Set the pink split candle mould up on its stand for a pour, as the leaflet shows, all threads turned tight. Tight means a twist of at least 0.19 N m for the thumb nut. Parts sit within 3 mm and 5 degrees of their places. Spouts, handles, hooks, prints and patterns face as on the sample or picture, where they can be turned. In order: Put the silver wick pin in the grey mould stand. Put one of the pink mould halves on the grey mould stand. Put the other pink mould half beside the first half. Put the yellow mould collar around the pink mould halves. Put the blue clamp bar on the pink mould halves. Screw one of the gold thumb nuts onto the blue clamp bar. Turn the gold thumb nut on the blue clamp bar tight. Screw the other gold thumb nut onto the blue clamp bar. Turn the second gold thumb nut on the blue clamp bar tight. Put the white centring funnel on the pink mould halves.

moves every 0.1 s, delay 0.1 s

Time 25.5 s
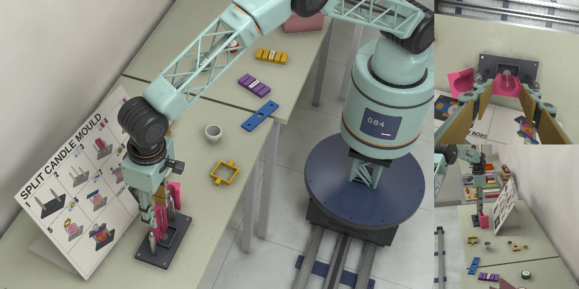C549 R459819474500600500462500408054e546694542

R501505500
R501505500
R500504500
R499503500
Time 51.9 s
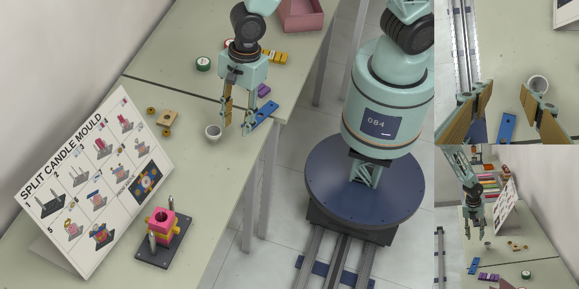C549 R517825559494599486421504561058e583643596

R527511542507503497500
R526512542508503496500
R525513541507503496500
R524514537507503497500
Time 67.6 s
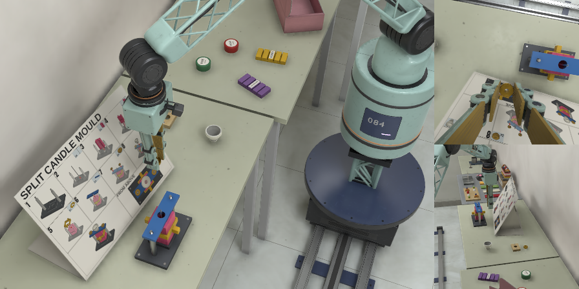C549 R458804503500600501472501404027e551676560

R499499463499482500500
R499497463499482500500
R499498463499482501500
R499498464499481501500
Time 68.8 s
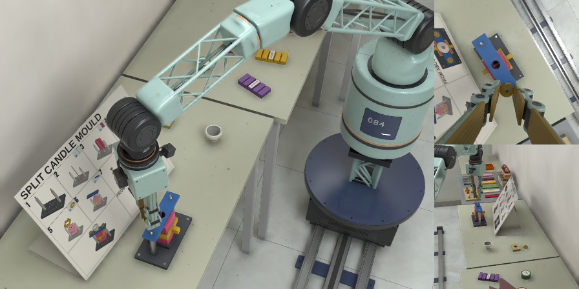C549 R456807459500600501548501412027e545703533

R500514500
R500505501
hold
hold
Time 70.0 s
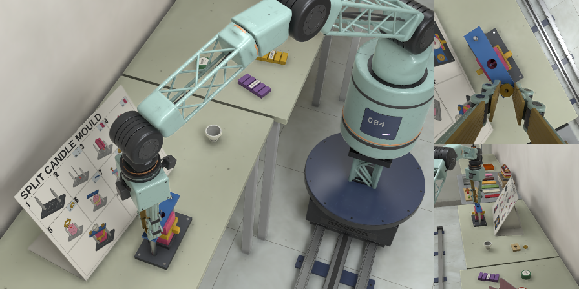C549 R457814459500600500548500412027e545704533

hold
R500503500500516500500
R500503500500533500500
R500503500500540500500
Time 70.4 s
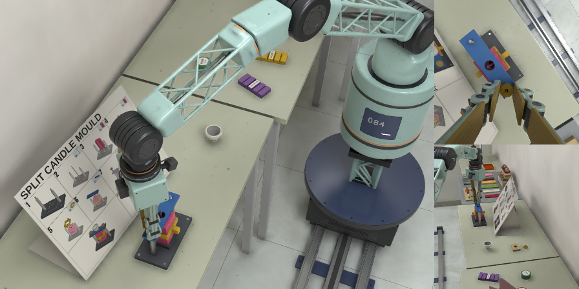C549 R457814459500600500526500403027e545704533

R500502500500540500500
R500502500500540500500
R500502500500540500500
R500502500500540500500
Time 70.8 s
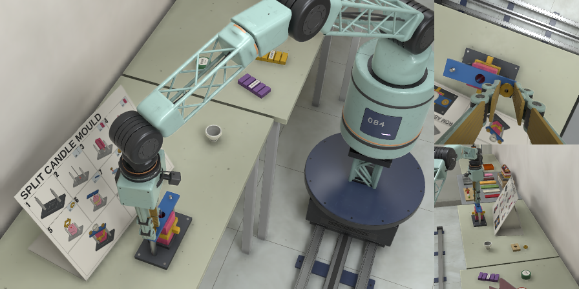C549 R457814459500600500459500409027e545704533

R500502500500541500500
R500502500500540500500
R500502500500540500500
R500502500500540500500
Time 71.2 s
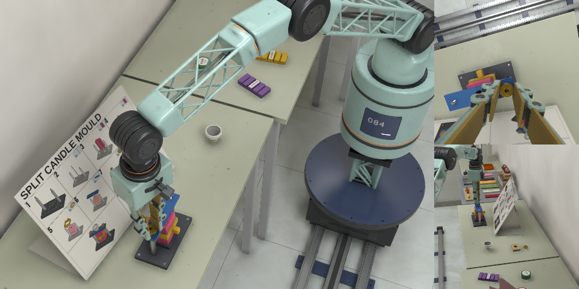C549 R457814459500600500414500448027e545704533

R500502500500540500500
R500502501501540500500
R501502501501540500500
R501502501500540500500
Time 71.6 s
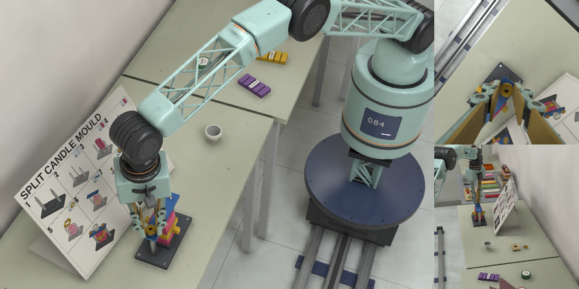C549 R456814459500600500400500506027e545704533

R501502500500541500500
R501502501501540500500
R501502501500540500500
R501502501500540500500
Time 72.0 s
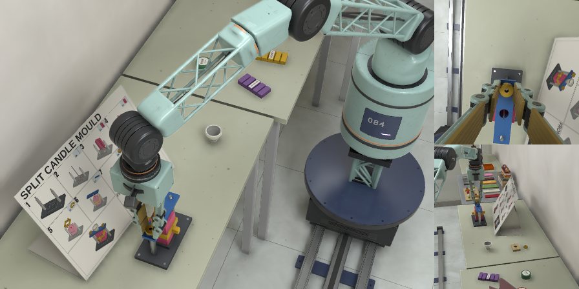C549 R456814459500600499422500562027e545704533

R501502500501540499500
R501502500501540499500
R501502500500540500500
R501502501500540500500
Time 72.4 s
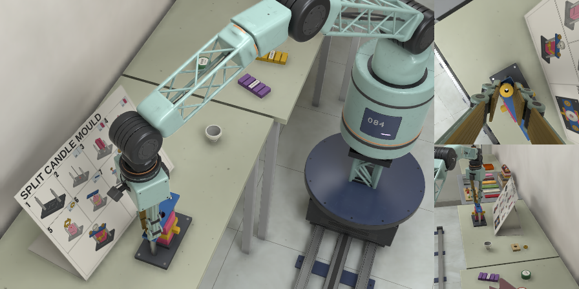C549 R456814459500600500470500595027e545704533

R501502500500540499500
R501502500500541499500
R501502500500541500500
R501502500500540499500
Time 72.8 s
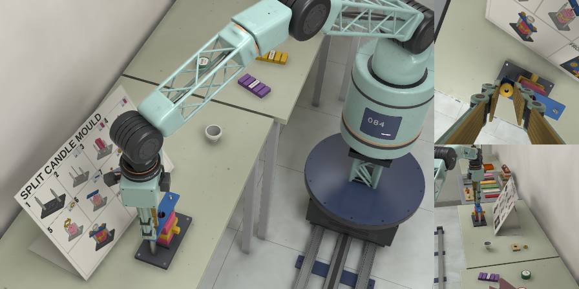C549 R456814459500600500531500595027e545704533

R501502500500540499500
R501502500500540500500
R501502500500540500500
R501502500500540499500
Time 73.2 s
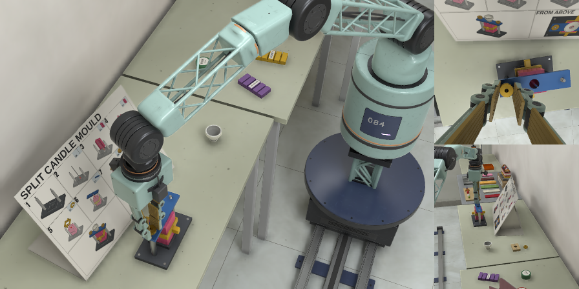C549 R456814459500600500574500567027e545704533

R501502500500540499500
R501502500500540500500
R501502500500540500500
R501502499500540499500
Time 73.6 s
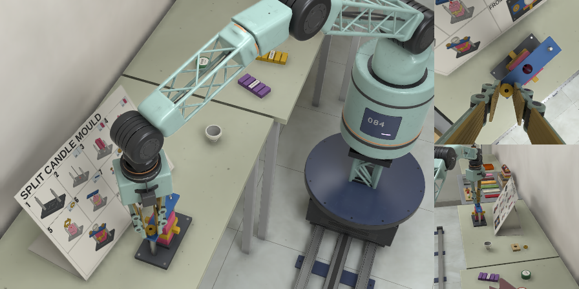C549 R456814459500600500599500513027e545704533

R501502500500540500500
R501502500500540500500
R501502500500540499500
R500502500500538500510
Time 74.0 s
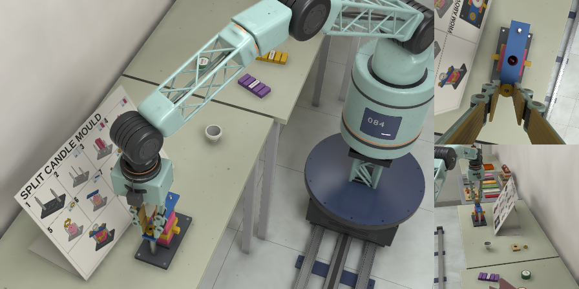C549 R457814459500600500589500454027e545704533

R500502500500524500508
hold
hold
hold
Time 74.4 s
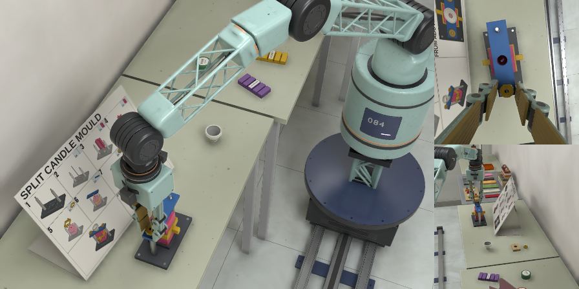C549 R457815459500600500577500437035e545704533

hold
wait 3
R500500500500483500500
R500500500500467500500
R500500499500461500500
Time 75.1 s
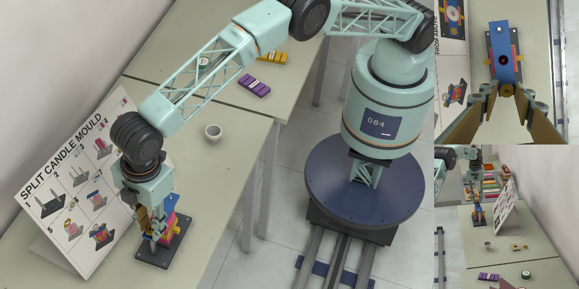C549 R456814459500600500591500458035e545704533

R500500499500460500500
R501500500500460500500
R501500501500460500500
R500499500500461500500
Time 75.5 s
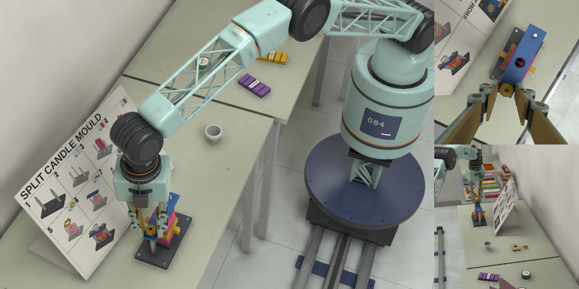C549 R457814459500600500600500510035e545704533

R499500500500461499500
R500500500500460499500
R500501500500460500500
R500500500500461500500
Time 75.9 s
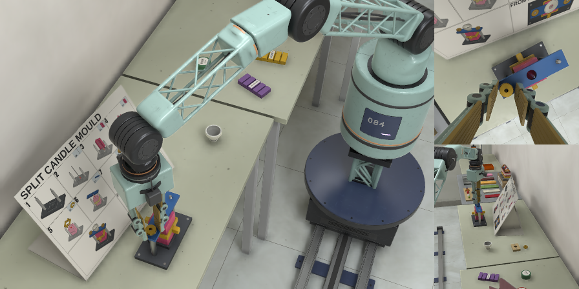C549 R457814459501600500576500565035e544704533

R500500500500461500500
R500500500500460500500
R500499500500460500500
R500500500500460500500
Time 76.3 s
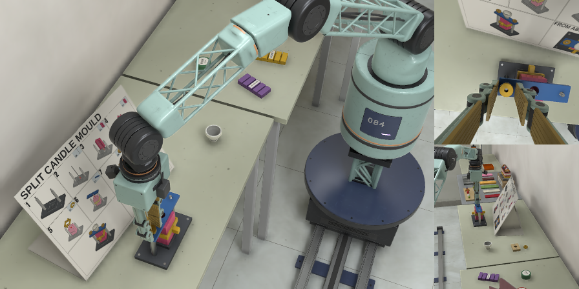C549 R457814459500600500525500597035e545704533

R500501500500461500500
R500500500500461500500
R500500500500461500500
R500500500500461500500
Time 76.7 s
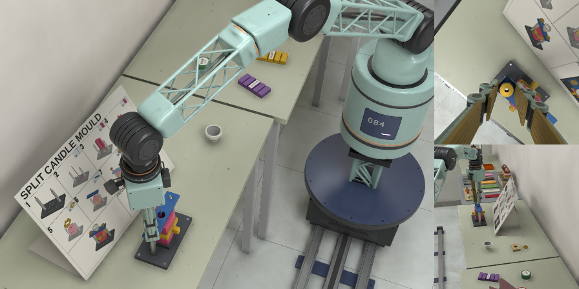C549 R457814459500600500466500594035e545704533

R500500500500460500500
R500500500500460500500
R500500500500461500500
R500500500500461500500
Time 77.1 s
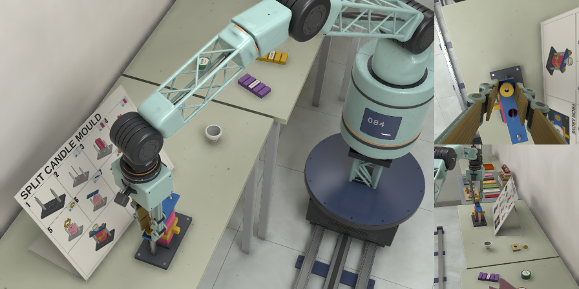C549 R457814459500600500414500552035e545704533

R500500500500460500500
R500500500500460500500
R500500500500461500500
R500500500500461499500
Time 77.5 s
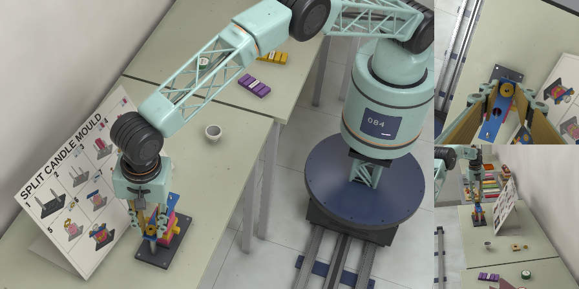C549 R457814459500600500400500501035e545704533

R500500500500460499500
R500501500500460500500
R500500500499461500500
R500499500499461500500
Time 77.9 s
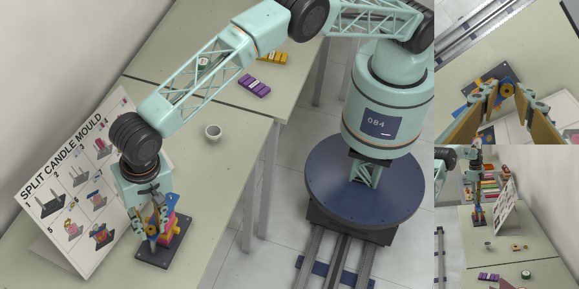C549 R457814459500600500417500444035e544704533

R500500500500460500500
R501500499500460500500
R500500500500461500500
R500500500500461500500
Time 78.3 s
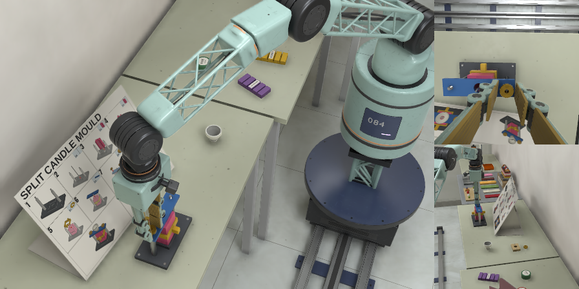C549 R457814459501600500464500407035e544704533

R500500500500461500500
R500500500500460500500
R500500500500460500500
R500500500499463500500
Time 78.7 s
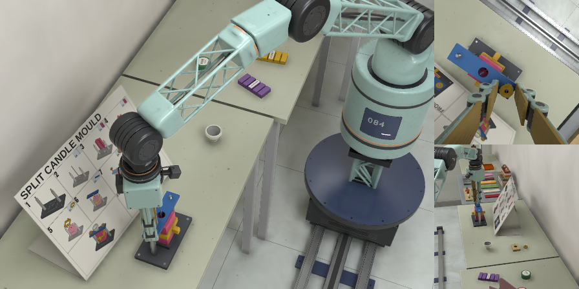C549 R457814459500600500524500403035e545704533

R500500500500478500500
R500500500500493500500
R500501499
hold
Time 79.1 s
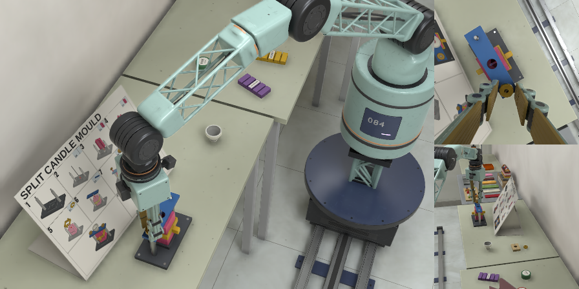C549 R457814458500600500550500413035e545704533

R500500500500500500479
hold
hold
hold
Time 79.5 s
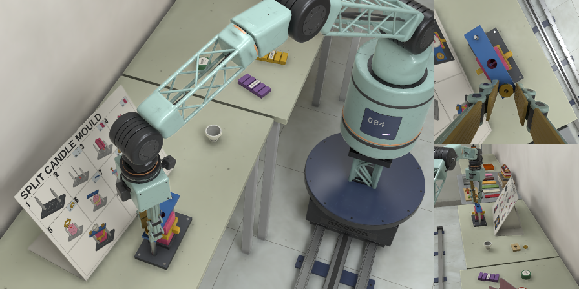C549 R457814459500600500550500413027e545704533

R500499500
hold
R500499500500503500500
R500499500500517500500
